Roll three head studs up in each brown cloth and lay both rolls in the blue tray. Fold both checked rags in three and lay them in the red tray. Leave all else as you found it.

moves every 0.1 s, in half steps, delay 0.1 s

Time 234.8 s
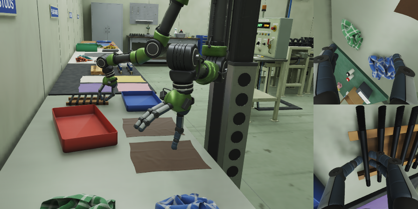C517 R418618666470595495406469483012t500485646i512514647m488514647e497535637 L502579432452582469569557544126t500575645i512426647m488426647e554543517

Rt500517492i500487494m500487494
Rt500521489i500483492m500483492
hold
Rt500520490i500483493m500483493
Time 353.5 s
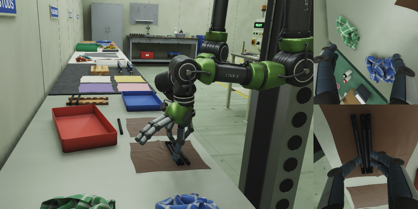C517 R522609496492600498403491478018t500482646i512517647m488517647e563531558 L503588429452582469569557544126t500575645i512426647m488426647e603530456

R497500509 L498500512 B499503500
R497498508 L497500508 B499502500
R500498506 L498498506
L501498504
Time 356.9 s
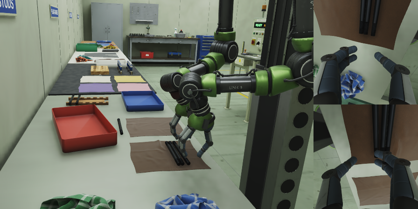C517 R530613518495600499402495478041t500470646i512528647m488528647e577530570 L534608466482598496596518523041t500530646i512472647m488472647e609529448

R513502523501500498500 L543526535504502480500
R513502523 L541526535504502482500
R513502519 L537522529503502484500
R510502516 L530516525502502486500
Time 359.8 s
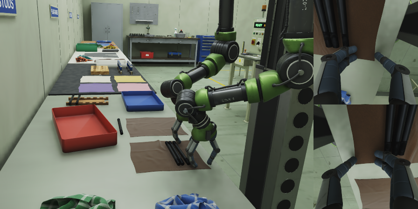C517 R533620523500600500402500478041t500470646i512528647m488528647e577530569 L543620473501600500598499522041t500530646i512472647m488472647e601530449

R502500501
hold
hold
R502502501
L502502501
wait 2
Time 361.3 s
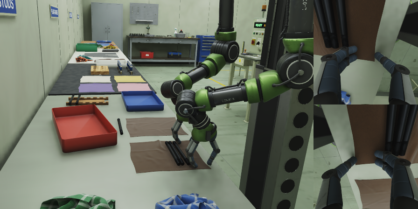C517 R533621523500600500402500478041t500470646i512528647m488529646e577530569 L543621473501600500598499522040t500530646i512472647m488472647e601530449

R500502500t500505500i500495500m500496501 L500502500t500495500i500505500m500504500
R498502499 L498502499
R494502498t500505500i500495500m500496500 L494502498t500495500m500505500
R494502500t500505500i500495500m500495500 L494502498t500495500i500505500m500504500
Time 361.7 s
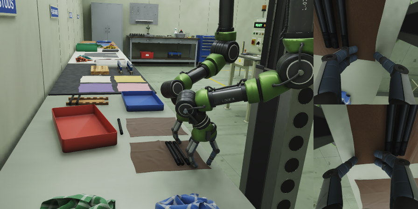C517 R533621523500600500402500478035t500474646i512526647m488527647e577530569 L543621473501600500598499522035t500526646i512474646m488474646e601530449

R492502499t500505500i500495500m500495500 L492502497t500495500m500504500
R492502499t500505500i500495500m500495500 L494502498t500495500i500504500m500504500
R492502499t500505500i500495500m500495500 L494502498t500495500i500504500m500504500
R492502499t500505500i500495500m500495500 L494504498t500495500i500504501m500504501
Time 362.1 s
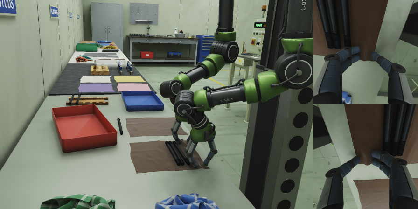C517 R531621523500600500402500478025t500479646i512521647m488521646e576530568 L542621473501600500598499522024t500520646i512479646m488479646e600530449

R492504497t500505500i500495500m500495500 L492504497t500495500i500504501
R492504497t500505500i500495500m500495500 L492504497t500495500i500504500m500504500
R492502497t500505500i500495500m500495500 L494504498t500495500i500505500m500504500
R492502499t500505500i500495500m500495500 L494502498t500495500i500504500m500504500
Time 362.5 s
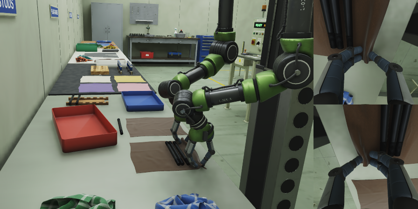C517 R530621522500600500402500478014t500484646i512516647m488515646e575530567 L540621473501600500598499522013t500515646i512485646m488484646e599530450

R492502499t500505500i500495500m500495500 L492502497t500495500i500504500
R492504499t500505500i500495500m500495500 L492504497t500495500i500504500m500504500
Rt500505500i500495500m500495500 L494504498t500495500i500504500m500504500
R496502499t500505500i500495500m500495500 Lt500495500i500504500
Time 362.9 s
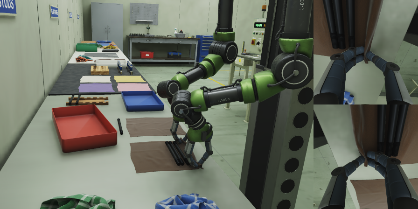C517 R529621522500600500402500478001t500491646i512510647m488509646e574530566 L539621473501600500598499522001t500508645i512490646m488490646e598530450

Rt500505500i500495500m500495500 L498502499t500495500i500504500m500504500
Rt500505500i500495500m500495500 Lt500495500i500504500
Rt500506500i500494500m500494500 Li500505500m500504500
Rt500503499i500498499m500498499 Lt500498499i500506500m500505500
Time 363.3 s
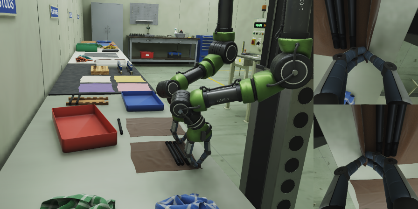C517 R528621522500600500402500478000t500493646i512506647m488507647e574530566 L539621472501600500598499522000t500505646i512492647m488492647e597530450

Rt500512494i500491496m500490496 Li500507499m500506500
Rt500521489i500484492m500483492 Li500502499m500507499
Rt500526485i500479490m500479490 Lt500496499i500503499m500503499
Lt500487494i500509496m500508496
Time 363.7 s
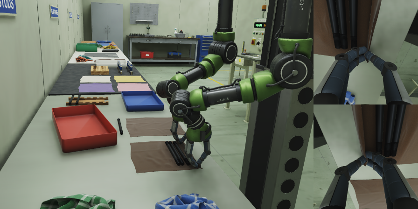C517 R528621522500600500402500478000t500494646i512506647m488506647e574530566 L538621472501600500598499522000t500507647i512494648m488494648e597531450

Ri500480490 Lt500480489i500516492m500514492
Lt500475485i500520490m500519490
hold
R501502503 L503502499
R499498502 L503500499
R499494502 L503494499
R496488501 L501488498
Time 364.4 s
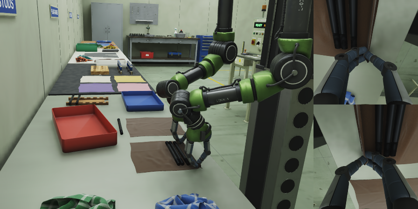C517 R528621522500600500402500478000t500495646i512505647m488506647e574530566 L538621472501600500598499522000t500506646i512494647m488494647e597531450

R494484500 L501482498499500502500
R494482500 L499482497
R492482499500502500500 L497482497
R490482499 L493482496
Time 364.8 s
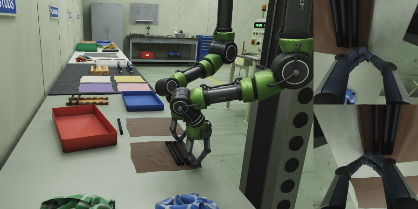C517 R527618522500600500402500478000t500495646i512505647m488506647e574530566 L538618472500600500598499522000t500506646i512494647m488494647e599530450

R487484500 L491484497
R485484499 L487486496
R484488499 L483488494
R482490496 L483492494
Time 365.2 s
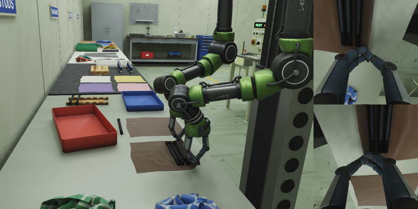C517 R525616522500600500402500479000t500495646i512505647m488506647e573530566 L536616472500600500598499522000t500506646i512494647m488494647e598530450

R482494496 L483494494
R482498496 L483498494
R482500498 L481500494
R482502498 L480502496
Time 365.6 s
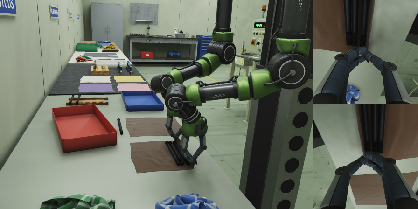C517 R522615521500600500402500479000t500495646i512505647m488506647e571531564 L533615471501600500598499522000t500506646i512494647m488494647e595531451

R480502498500500500500 L480504496
R480504498 L483504494
R484506499 L485504495
R486506498 L487504496
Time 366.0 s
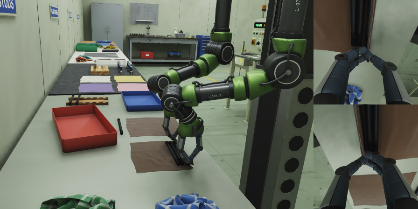C517 R519616520500600500402500479000t500495646i512505647m488506647e569531562 L530616470501600500598499522000t500506646i512494647m488494647e593531451

R490504499 L491504497
hold
hold
hold
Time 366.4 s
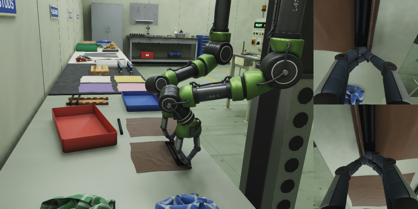C517 R517616520500600500402500479000t500495646i512505647m488506647e567531561 L529616470501600500598499522000t500506646i512494647m488494647e591531452

hold
hold
hold
hold
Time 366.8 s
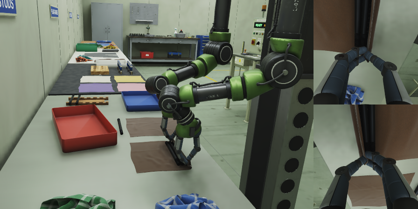C517 R517616520500600500402500479000t500495646i512505647m488506647e567531561 L529616470501600500598499522000t500506646i512494647m488494647e591531452

hold
hold
hold
hold
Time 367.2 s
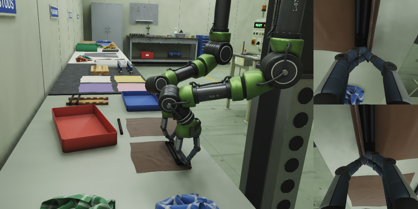C517 R517616520500600500402500479000t500495646i512505647m488506647e567531561 L529616470501600500598499522000t500506646i512494647m488494647e591531452

hold
R498500499t500522487i500483491m500482491 L498500499t500479488i500517492m500516492
R494500498t500506494i500497496m500496496 L494500498499500502500t500494494i500504496m500503496
R492500497t500489499i500515500m500511499 L490500499t500512499i500487499m500487499
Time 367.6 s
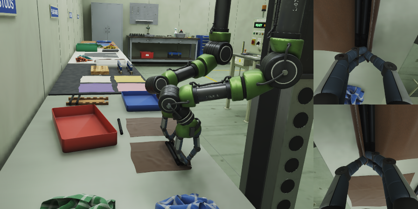C517 R517616520500600500402500479000t500495646i512505647m488506647e567531561 L528616470500600500598500522000t500506646i512494647m488494646e590531452

R490498499t500482500i500521500m500519500 L490498499t500519500i500483500m500482500
R488498498500498500500t500477501i500521500m500521500 L488498498t500522501i500479501m500480501
R489498496t500486500i500511500m500512500 L488498498t500513501i500488501m500489501
R489500496t500494500i500504500 L489500496t500505500i500495500
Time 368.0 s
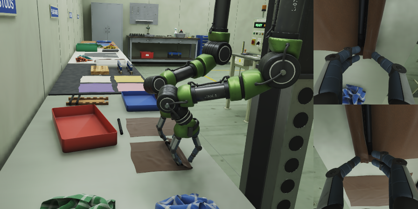C517 R515616519500600500402500479034t500474645i512525646m488525646e565531560 L526616470500600500598500522034t500526645i512475647m488475646e589531452

R491500497 L491500497
R490500499 L491500497
R488498498 L488498498
R484498497 L484498497
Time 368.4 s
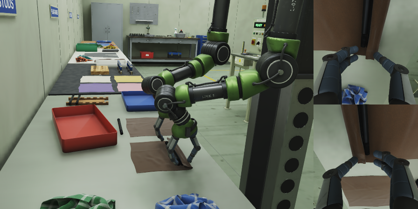C517 R513616519500600500402500478036t500473645i512526647m488526646e564531559 L525616469500600500598500522035t500527645i512475647m488475647e588531452

R480498496 L480498496
R478500495 L478500495
R478500495 L477500494
R477500494 L476500496
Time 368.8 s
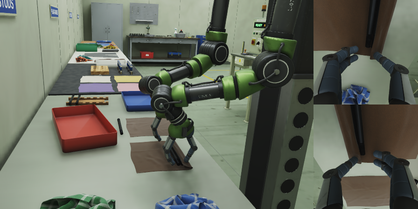C517 R510616518501600500402501478036t500473646i512526647m488526646e561531557 L521616468500600500598500522035t500527645i512475647m488475647e584531453

R477498494 L476498496
R478498495 L478498495
R478498495499500502500 L478498495
R478498495499500504500 L478496495499500504500
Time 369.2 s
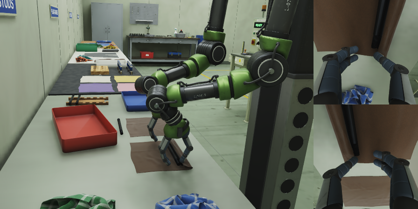C517 R506616517500600500402500478036t500473646i512526647m488526646e559531556 L518616468500600500598500522035t500527645i512475647m488475647e581531453

R478496495498500506500 L478494495498500506500
R480492496499500508500 L480492496497500508500
R480488496499500508500 L480488496497500508500
R480484496499500508500 L480486496497500508500
